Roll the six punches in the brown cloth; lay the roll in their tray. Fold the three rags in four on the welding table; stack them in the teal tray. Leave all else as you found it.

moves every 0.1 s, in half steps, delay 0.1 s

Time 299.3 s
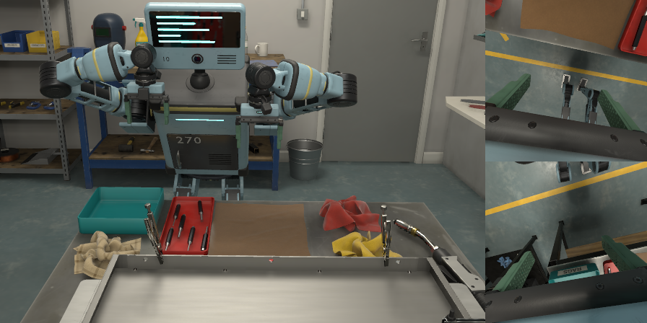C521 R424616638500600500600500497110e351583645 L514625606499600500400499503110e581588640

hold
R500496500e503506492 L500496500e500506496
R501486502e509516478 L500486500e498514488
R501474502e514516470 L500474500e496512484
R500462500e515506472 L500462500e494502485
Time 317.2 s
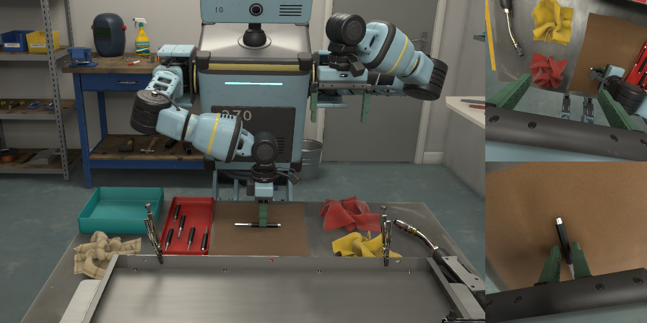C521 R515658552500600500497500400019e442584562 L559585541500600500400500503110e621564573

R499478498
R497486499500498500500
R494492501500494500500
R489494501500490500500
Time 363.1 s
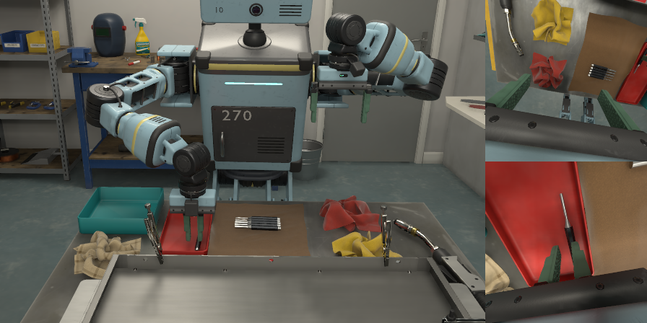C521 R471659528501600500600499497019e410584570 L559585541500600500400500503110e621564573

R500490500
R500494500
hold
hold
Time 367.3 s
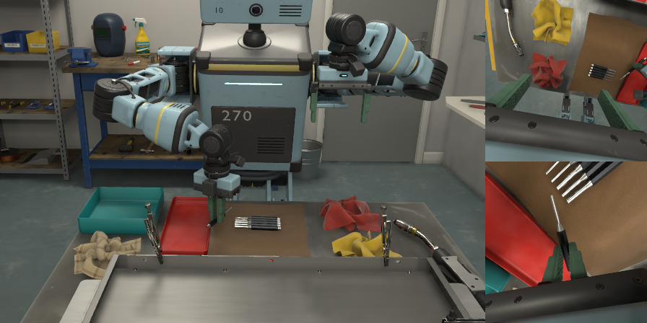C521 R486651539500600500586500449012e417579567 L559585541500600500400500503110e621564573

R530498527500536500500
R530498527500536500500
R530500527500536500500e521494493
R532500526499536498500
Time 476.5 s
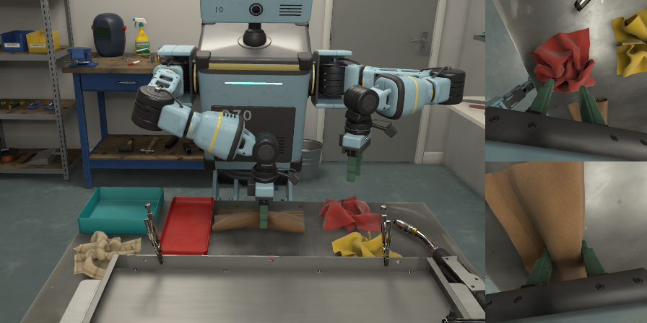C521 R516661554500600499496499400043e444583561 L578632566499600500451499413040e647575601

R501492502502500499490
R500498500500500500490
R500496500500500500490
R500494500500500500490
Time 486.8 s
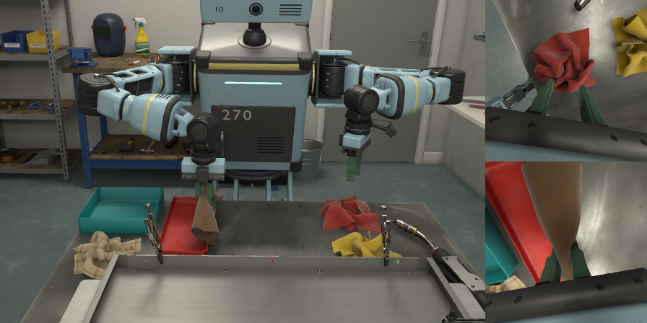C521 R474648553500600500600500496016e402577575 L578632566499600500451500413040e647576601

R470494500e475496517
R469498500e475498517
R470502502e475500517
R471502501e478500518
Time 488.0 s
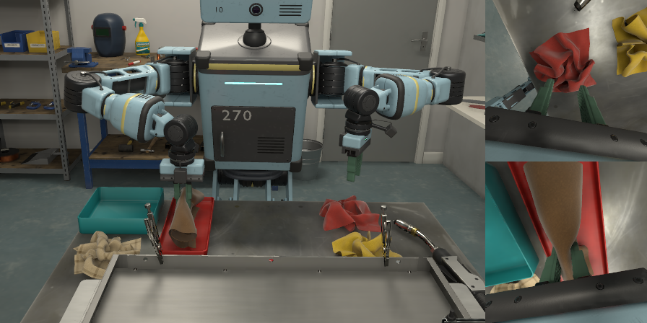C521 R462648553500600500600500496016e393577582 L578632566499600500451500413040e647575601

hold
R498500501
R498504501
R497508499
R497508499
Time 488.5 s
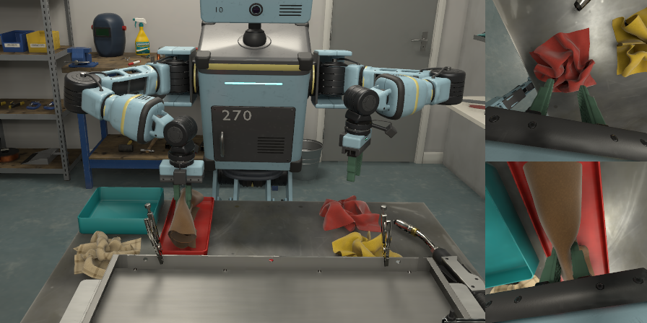C521 R462650553500600500600500496016e393577582 L578632566499600500451500413040e647575601

R497510499
R497510499
R498512501
R498510501
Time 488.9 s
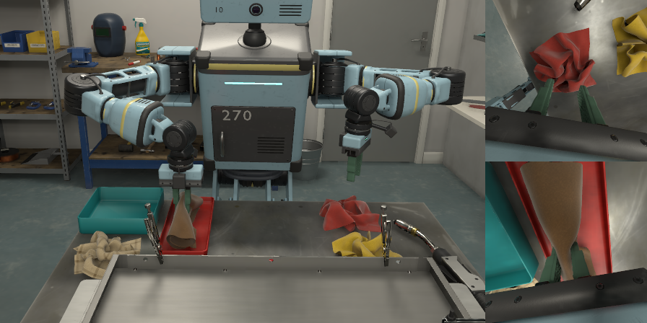C521 R461652553500600500600500496016e393579582 L578632566499600500451500413040e647575601

R500508500
R500506500
R501508502
R502508499
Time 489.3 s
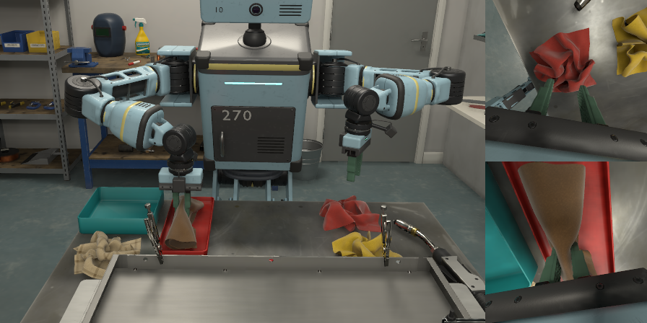C521 R461655553500600500600500496016e393581582 L578632566499600500451500413040e647575601

R502506499
R503506501
R501508502
R500508500
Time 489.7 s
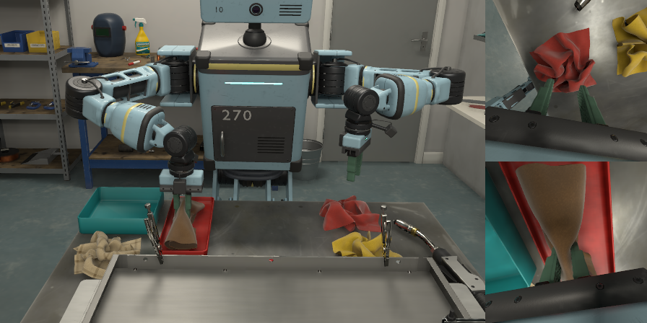C521 R461656553500600500600500496016e393581581 L578632566499600500451500413040e647575601

hold
hold
hold
R501508502
R503508501500500500508
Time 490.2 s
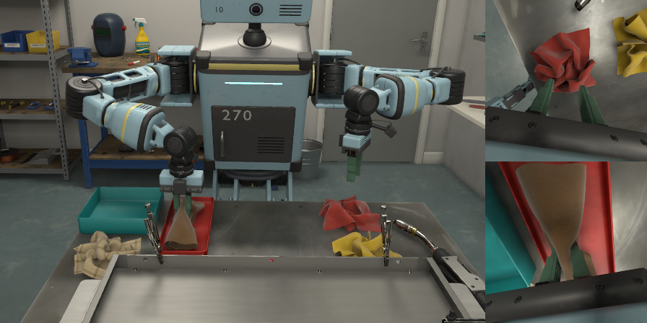C521 R461656553500600500600500496016e393581581 L578632566499600500451500413040e647575601

hold
R501510502500500500510
R503510501502500499507
R503502501502500499508
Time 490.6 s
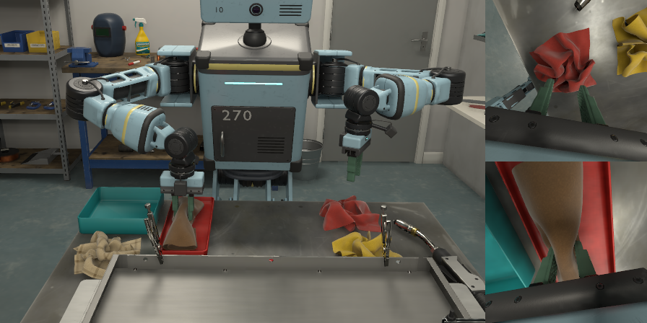C521 R462658553500600500600500496027e394582581 L578632566499600500451500413040e647575601

R503500501500500500500
R503500501500500500514
hold
R502500499500500500509
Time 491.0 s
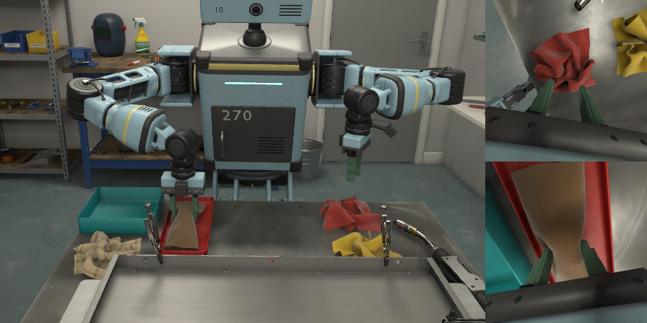C521 R462658553500600500600500496045e394582581 L578632566499600500451500413040e647575601

hold
R502500499500500500506
hold
hold
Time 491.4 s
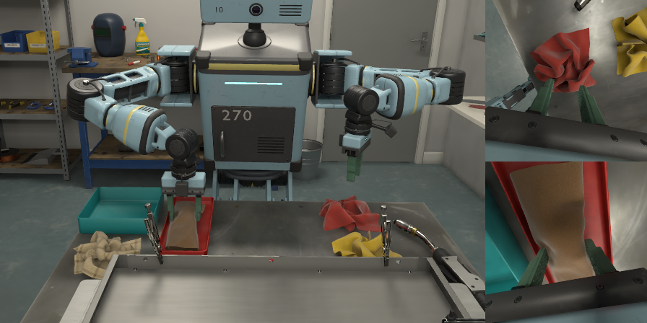C521 R463658553500600500600500496061e394582580 L578632566499600500451500413040e647575601

R500500500
R501498502500500500504
R500490500
R500480500
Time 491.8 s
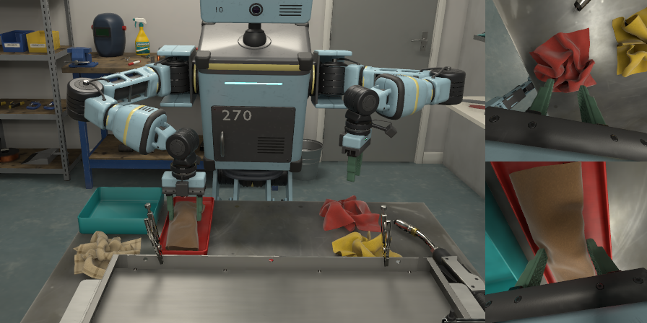C521 R463657553500600500600500496065e395582580 L578632566499600500451500413040e647575601

R500472500
R500468500
R502464499
R501460497e498474501
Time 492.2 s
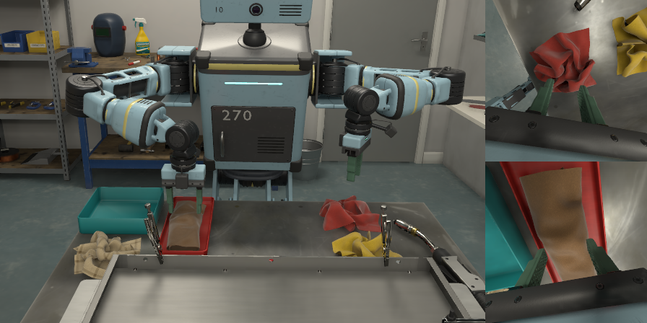C521 R463651553500600500600500496065e394580581 L578632566499600500451500413040e647575601

R499450494e499468503
R501442488
R501444484
R500458487
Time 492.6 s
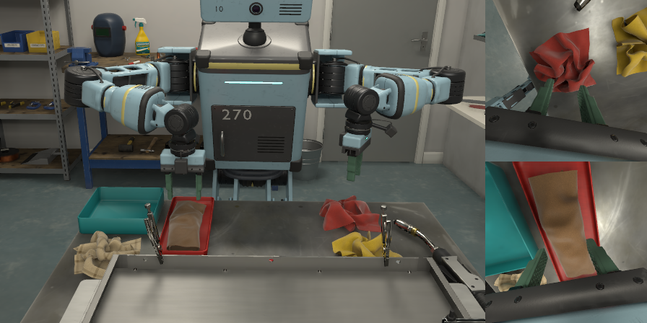C521 R463640551500600500600500496065e394573581 L578632566499600500451500413040e647575601

R499474494
hold
R500500500
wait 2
B500505500
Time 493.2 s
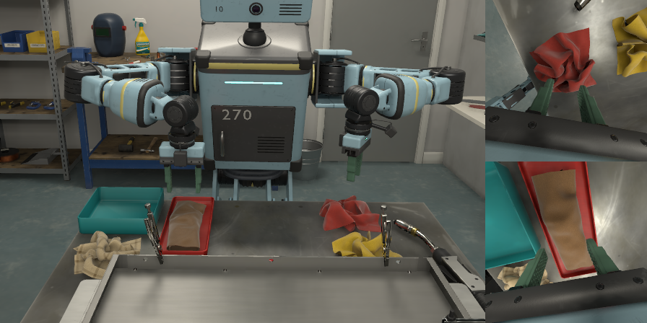C521 R463635550500600500600500496065e394571581 L578632566499600500451500413040e647575601

B500512500
B500520500
B500527500
B500530500
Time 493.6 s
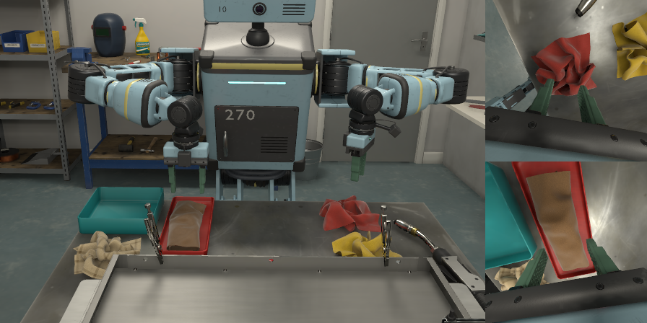C521 R467635550500600500600500496065e398571581 L582632566499600500451500413040e652575601

B500529500
B500525500
B500520500
B500512500
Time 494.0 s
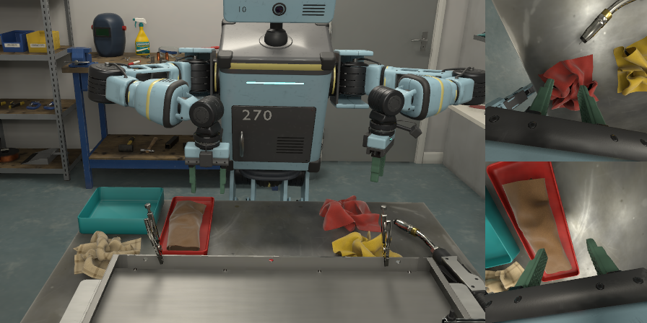C521 R480635549500600500600500496065e411571581 L595632565499600500451499413040e664575601

hold
hold
hold
hold
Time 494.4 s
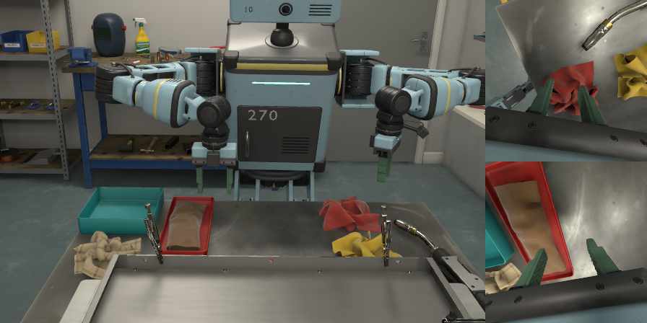C521 R483635549500600500600500496065e414571581 L598632565499600500451499413040e667575601

hold
hold
hold
hold
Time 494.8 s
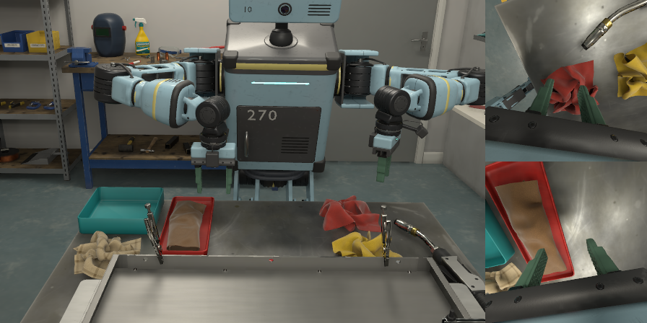C521 R483635549500600500600500496065e414571581 L598632565499600500451500413040e667575601

R518500500500504500500 L504500498500502500500
R540500499500508500496 L507498496
R558502499500512500500 L512498492500504500500
R568502501500514500496 L513498491500506500497
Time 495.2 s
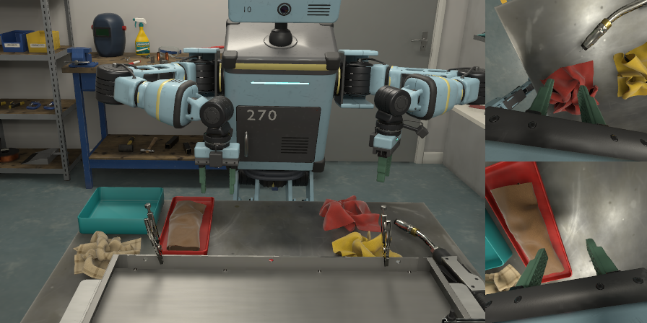C521 R487635549500600500600500493061e417571578 L598632565499600500451500413040e667575601

R577502501500516500500 L512498489500506500500
R584502502500518500495e572494461 L514496488500506500500
R591502502500518500500 L514496488500508500500
R594502503499518498495 L516498487500510500500
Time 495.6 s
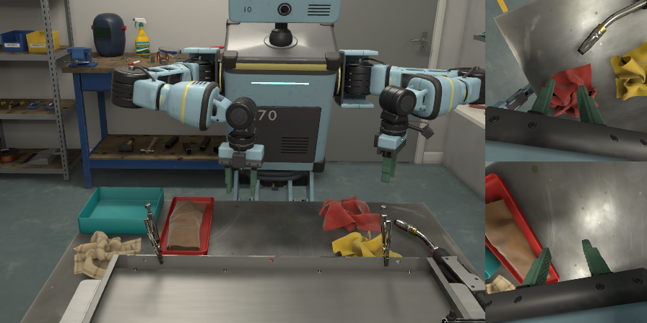C521 R503636549500600501598501481052e430571570 L601631562499600500447500415037e668575602

R596504502499520498500 L515498485500510500500
R596506502499520498496 L515498485500510500497
R594504503500520500500 L515498485500510500497
R589504503500520500500 L515498485500508500500
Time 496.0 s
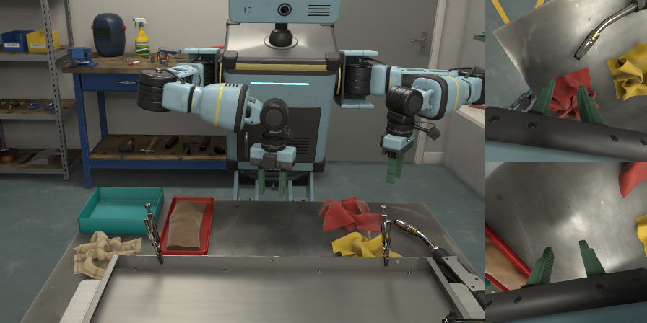C521 R523637549500600501594500467043e449572563 L604631559499600500441499420034e669575603

R581506505499518498500e580500493 L512498485500508500500
R574510504499516498495 L512500485500510500500
R570516504497516499500 L510502484500510500500
R569530507500516500500 L510504484500510500500
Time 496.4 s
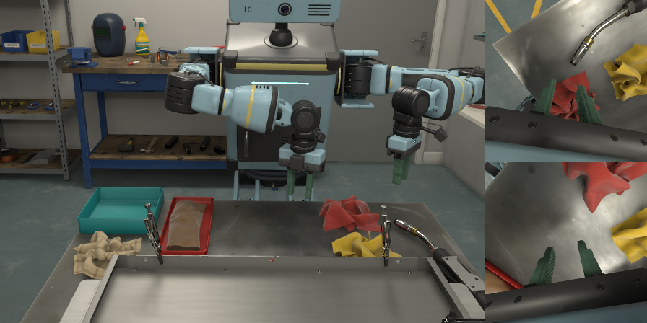C521 R541638550500600501589500454038e466573561 L607630556499600500435499424034e669575604

R566540511500516500500 L509504482500512500500
R560546512499514498497 L509504482500512500500
R548542509499512498500 L506504486500510500500
R535532507499508498500 L503502489499508498500
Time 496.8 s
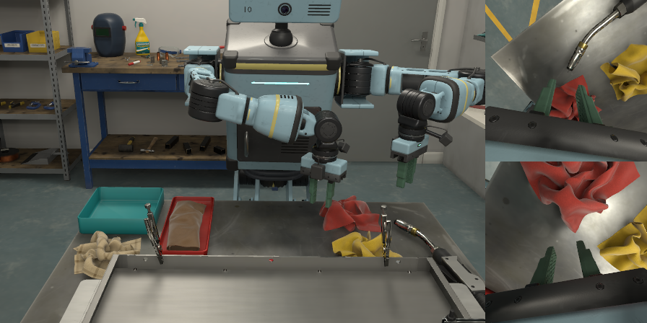C521 R555646551500600501583501444035e481578562 L609631552499600500429500430034e668576603

R518518504
L499500498
hold
hold
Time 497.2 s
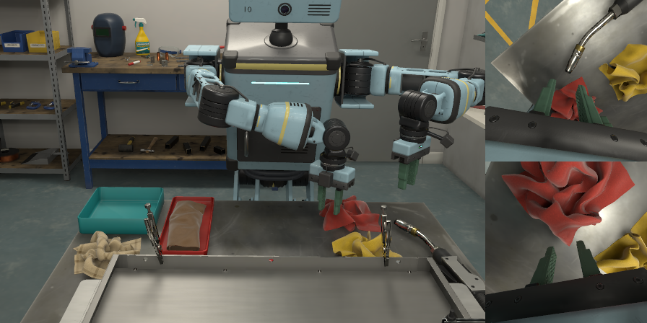C521 R560651552500600501581500441035e486581563 L610632551500600500426500432034e668576602

R502512499
R504526498
R504536498
R502536499
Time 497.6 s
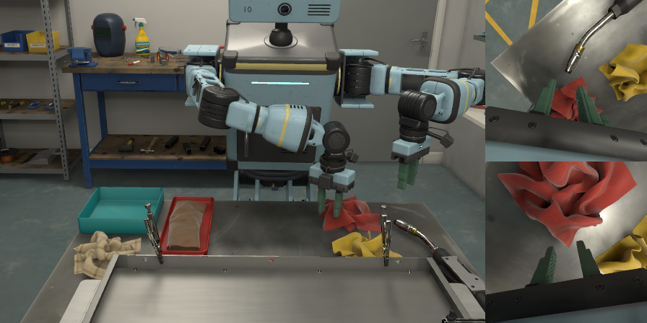C521 R560653552500600500581500441035e486583563 L610632551500600500427500432034e668576602

R500528500
R500520500
R500518500
R500518500
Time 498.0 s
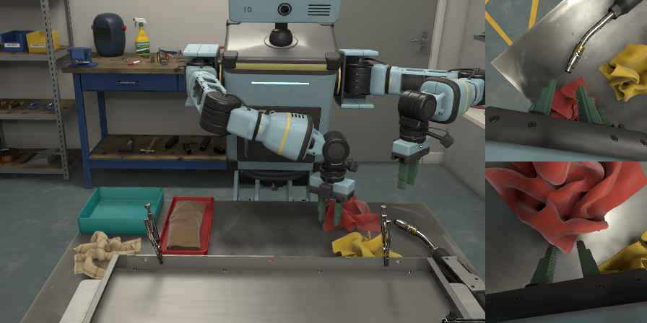C521 R561660552500600501581500441035e487587563 L610632551500600500427500432034e668576602

R500514500
R501512502
R501508502
R500504500
